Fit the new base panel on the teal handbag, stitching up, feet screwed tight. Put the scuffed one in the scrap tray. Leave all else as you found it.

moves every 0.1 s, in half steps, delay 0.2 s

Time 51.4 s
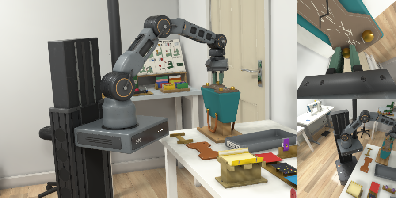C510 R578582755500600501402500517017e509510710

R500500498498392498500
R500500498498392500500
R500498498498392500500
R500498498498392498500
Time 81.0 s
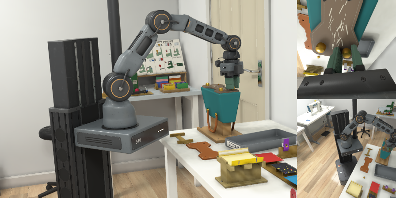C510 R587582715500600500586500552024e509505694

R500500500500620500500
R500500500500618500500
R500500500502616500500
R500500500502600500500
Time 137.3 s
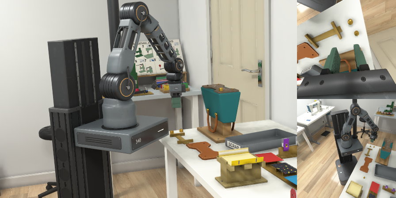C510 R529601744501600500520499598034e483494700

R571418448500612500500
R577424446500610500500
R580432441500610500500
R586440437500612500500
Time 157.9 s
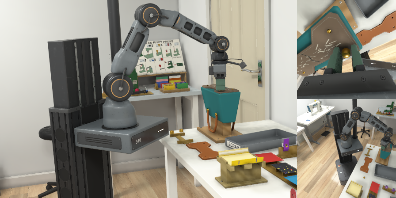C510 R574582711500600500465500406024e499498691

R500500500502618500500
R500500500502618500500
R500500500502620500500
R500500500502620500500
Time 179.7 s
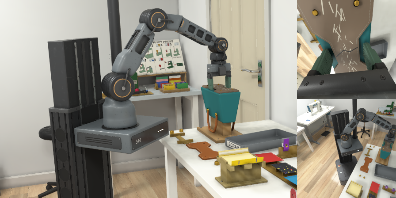C510 R576585733500600500597500523073e504503700

R500504500
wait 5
R500502500
hold
hold
R500502500500500500494
hold
hold
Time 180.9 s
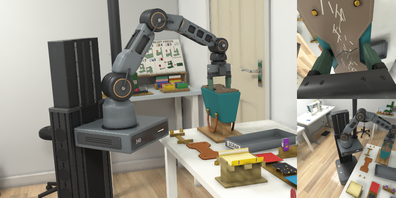C510 R576585733500600500597500523073e504503700

hold
hold
R502502500500500500494
hold
R502502500500500498494
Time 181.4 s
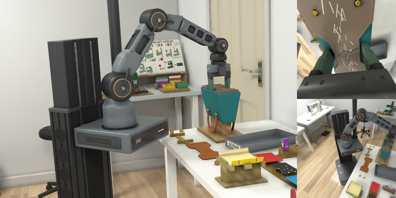C510 R576585733499600500597501523063e504503700

hold
R502502500500500498494
hold
hold
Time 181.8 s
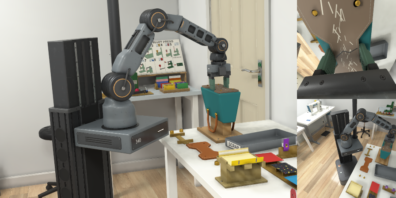C510 R576585733500600500597500523055e504503700

R502494500
R500480500
R503454494500506500500
R512430483500514500500
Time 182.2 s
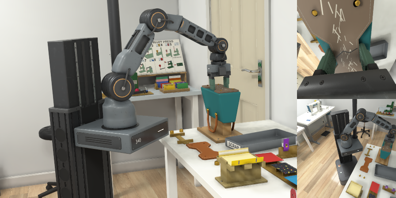C510 R576585733500600500597500523055e504503700

R528422461500524500500
R543428435500534500500
R558448418500540500500
R567474407500540500500
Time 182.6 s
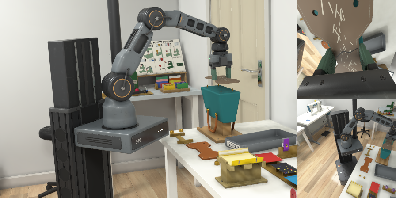C510 R580570727500600500600500509055e503501696

R568504404500540500500
R567530407500542500500
R561554413500542500500
R554574424500540500500
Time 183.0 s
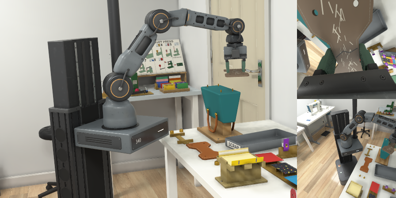C510 R593565710500600500598500483055e510505692

R546592437500540498500
R537604450500540498500
R530612461500540498500
R523616469500542500500
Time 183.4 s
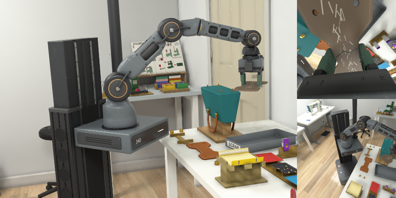C510 R606583691500600501586500450055e524517685

R516618480500542500500
R513618487500540498500
R507606491500540498500
R504586496500540498500
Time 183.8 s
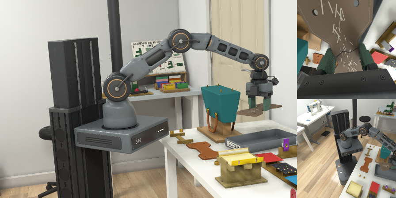C510 R610608685500600500566501425055e532529683

R500560500500534500500
R500538502500524500500
R500520502500514500500
hold
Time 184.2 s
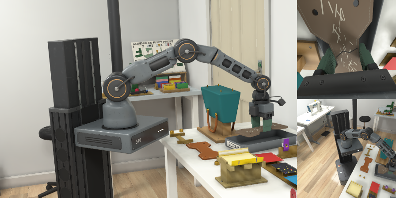C510 R611625684500600500543500410055e536537683

hold
hold
R500518498
R500538496
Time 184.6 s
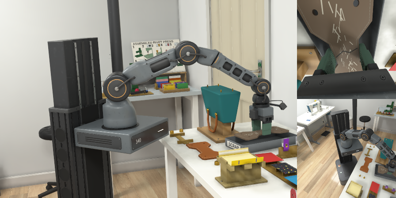C510 R611627684500600500540500408055e536537683

R500546496
R500544498
R500534500
R500524500
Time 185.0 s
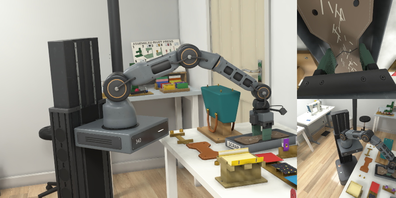C510 R611635684500600500540500408055e538542683

hold
R500502500
R500502500500502498500
hold
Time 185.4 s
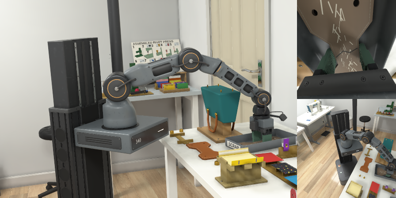C510 R611639684500600500540500408055e539544683

hold
R502502500500500500518
hold
hold
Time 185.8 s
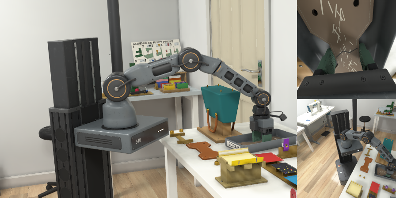C510 R611639684500600500539500408055e538544683

hold
hold
hold
R500496500
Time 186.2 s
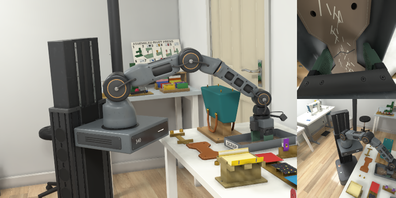C510 R611639684500600500539500408073e539545683

R500478500
R498452500500498498500
R494422499500488500500
R486398497498472500500
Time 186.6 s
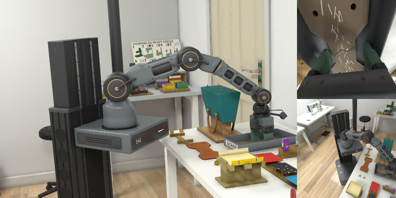C510 R611634684500600500540500408073e537541683

R469390493498442500500
R451394491500416502500
R434402489500402502500
R420412486498398502500
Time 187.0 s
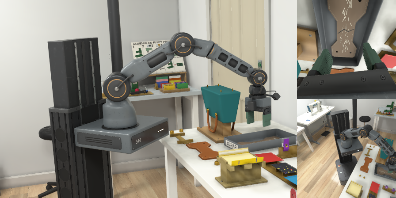C510 R606614683501600500566499425073e531528682

R406426486498396502500
R396440483498402502500
R387462482500426502500
R385486482500452502500
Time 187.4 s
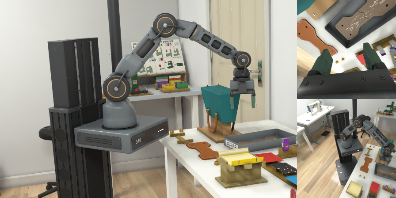C510 R588596680501600500600499492073e515508681

R387518482500476502500
R396548483
R414576485
R434596489
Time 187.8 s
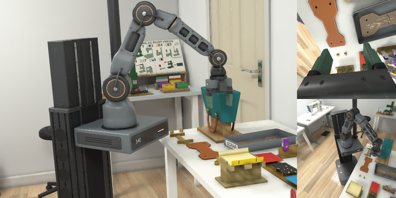C510 R561597676501600500597499523073e494495680

R457608494
R474608497
R486592497
R492570499
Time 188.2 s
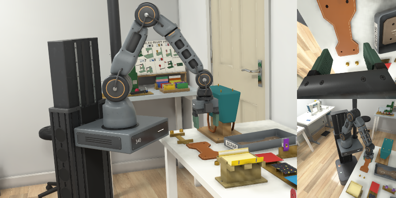C510 R551620674500600500598500522073e503499678

R498546500
R500528500
R500514500
hold
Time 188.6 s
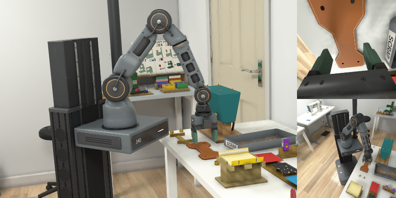C510 R550631674500600500598500522073e511505677

hold
hold
R500520502
R498538502
R498538502
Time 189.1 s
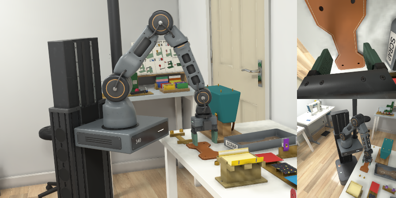C510 R550632674500600500598500522073e512506677

R500526502
R500514500
hold
hold
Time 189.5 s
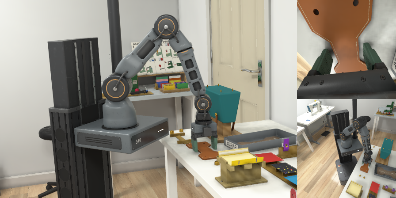C510 R550639674500600500598500522073e517511677

hold
R500500500500500500494
hold
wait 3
R500500500500500500494
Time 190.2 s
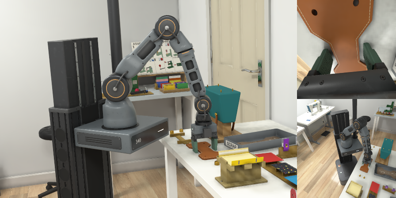C510 R550640674500600500598500522068e517511677

hold
R500500500500500500494
hold
R500500500500500500494
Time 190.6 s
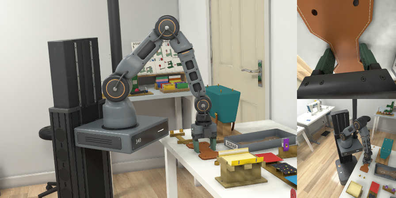C510 R550640674500600500598500522056e517511677

hold
hold
R500496500
R500476500
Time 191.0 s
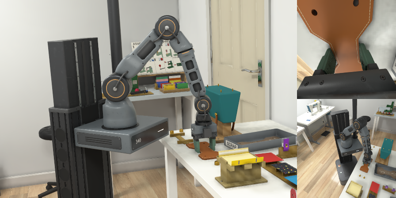C510 R550640674500600500598500522055e517511677

R500450500
R500420502
R501398506
R503386510
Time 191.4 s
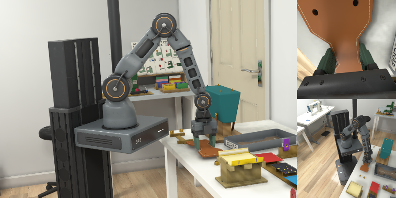C510 R550632674500600500598500522055e510504678

R507382513
R510382521
R513382529
R518386538
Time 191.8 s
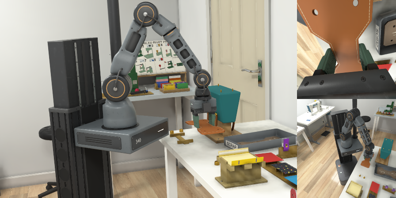C510 R551610676501600500598499522055e495496680

R523392550
R529402563
R536414575
R541432588
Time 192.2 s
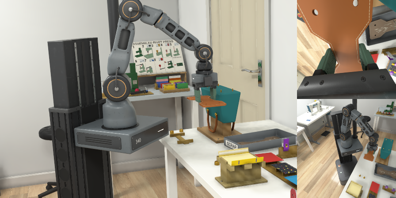C510 R554586685500600500597500522055e481491682

R547452600
R549476607
R552498609
R549518605
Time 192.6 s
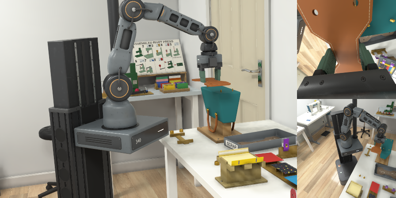C510 R564569706500600500597500522055e487493688

R545534600
R536542579
R526544554
R513536527
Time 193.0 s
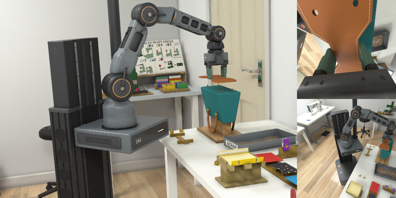C510 R573573726500600499597501522055e497498695

R505526508
R500514500
R500506498
hold
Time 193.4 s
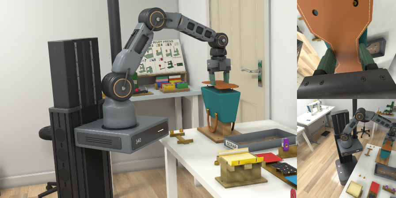C510 R576580733500600500597500522055e503502700

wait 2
R500502500
R500504500
R500506500
R500506500
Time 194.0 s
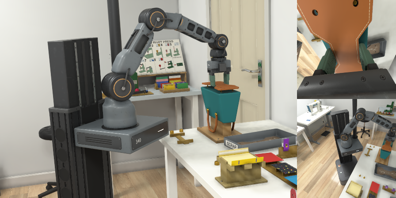C510 R576581733500600500597500522055e503502700

R500506500
R500508500
R500508500
R500508500
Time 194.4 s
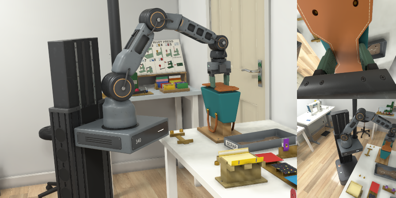C510 R576583733500600500597500522055e504503700

R498508500
R498508500
R500506500
R502506500
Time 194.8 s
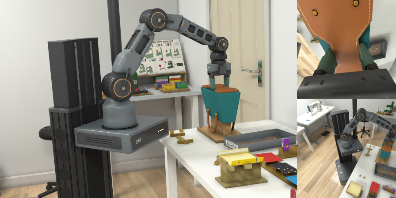C510 R576585733500600500597500522055e504503700

R500506500
R500500500
hold
hold
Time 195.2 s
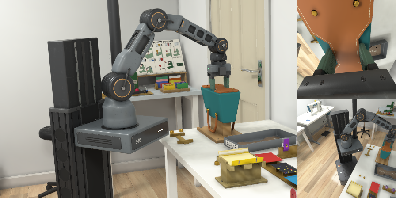C510 R576585733500600500597500522055e504503700

hold
hold
hold
R500500500500500500514
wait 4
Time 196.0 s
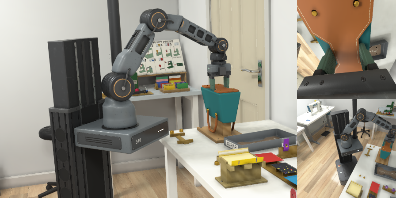C510 R576585733500600500597500522055e504503700

hold
R500496498
R500476498
R499452494500498500500
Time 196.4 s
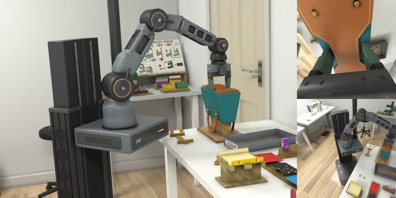C510 R576585733500600500597500522069e504503700

R495436474500492500500
R489432449500486500500
R481452414500482500500
R476480388500478500500
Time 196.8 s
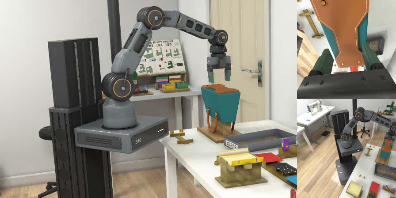C510 R575573728500600500596500528069e499499696

R475506378498478500500
R475522376498478500500
R475536378498480500500
R475544380498480500500
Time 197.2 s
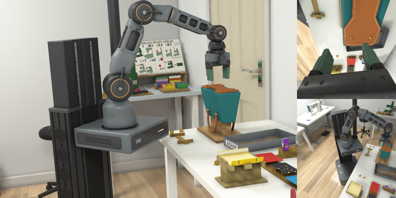C510 R570572702501600500590499543069e491494687

R476552382498478502500
R478556384500478502500
R478562388500478500500
R478568390498478500500
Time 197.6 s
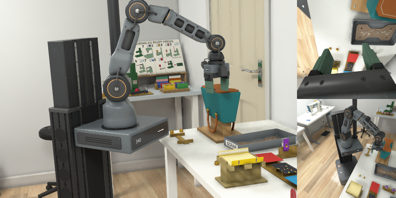C510 R565581680500600500583500555069e489493682

R479574392498478500500
R479578396498480500500
R480582402498480500500
R482588407498478500500
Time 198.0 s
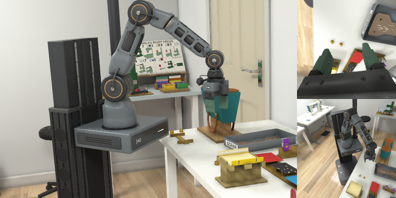C510 R560598653500600501572499569069e495496672

R485598415498478500500
R486604425498478500500
R490594447500478500500
R495580468500480500500
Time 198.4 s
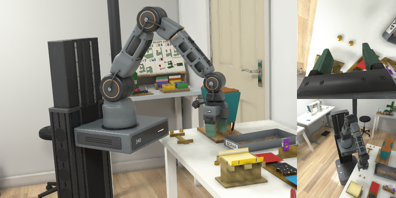C510 R556618635500600500560500580069e506505660

R497558486498484500500
R499536494498490500500
R500516500500494498500
R500506500
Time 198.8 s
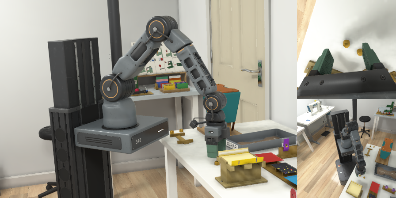C510 R556631631500600500550500587069e511511655

R500502500500500500500
hold
R500502502500500500465
R498516502
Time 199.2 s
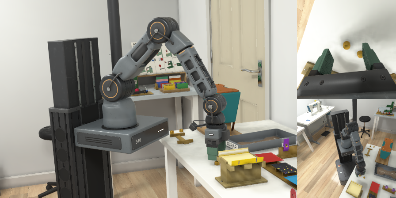C510 R556632630500600500549500587069e512512654

R498532502
R500532502
R500524502
R500512500
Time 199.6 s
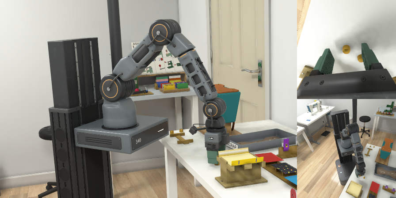C510 R555637631500600500549500587056e515515653

hold
hold
hold
R500500500500500500466
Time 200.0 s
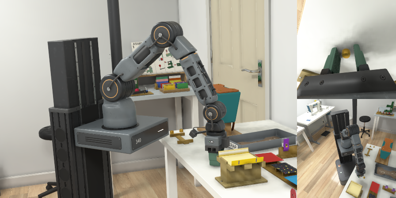C510 R555639631500600500549500587034e516517653

hold
hold
hold
hold
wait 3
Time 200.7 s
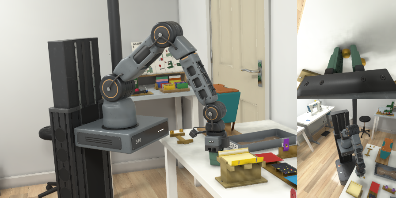C510 R555639631500600500549500587018e516517653

R500490500
R500468500500496500500
R501440506500480500500
R504414518500450502500
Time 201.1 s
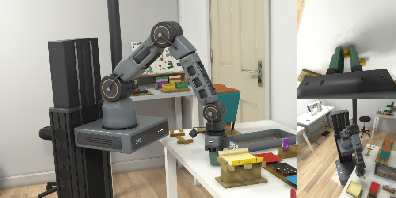C510 R555637631500600500548500588017e514515654

R508400533498426502500
R509396547498410500500
R512400559500402500500
R515404569500400502500
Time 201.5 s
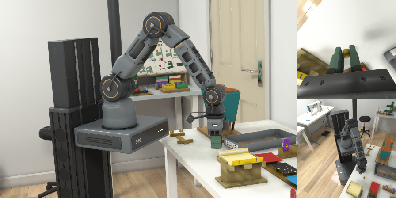C510 R557618636500600499508500600017e504503663

R518410575500400502500
R518414579500400502500
R521418584500400502500
R523422588500400500500
